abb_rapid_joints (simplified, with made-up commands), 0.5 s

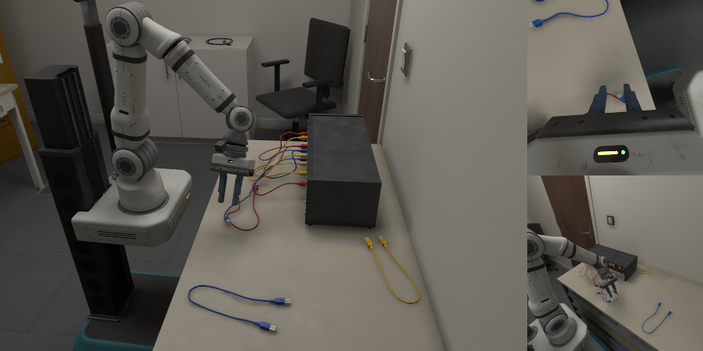R joints 5 3 133 -36 53 119, 382 -136 102, -9 -46 -88, -98 18 0, 30. Torso joints 370. Base. Camera 629 -1067 745, -13 85 -51, 99 15 -1
MoveAbsJ [5.5,3.0,132.8,-35.9,53.0,119.4], v10, fine, tool0;
g_MoveTo 30.5;
Set_torso [370.1];
Set_base [0.0,0.0,0.0];

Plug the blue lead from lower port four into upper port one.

MoveAbsJ [6.9,-1.2,136.0,-31.9,46.8,104.3], v40, fine, tool0;
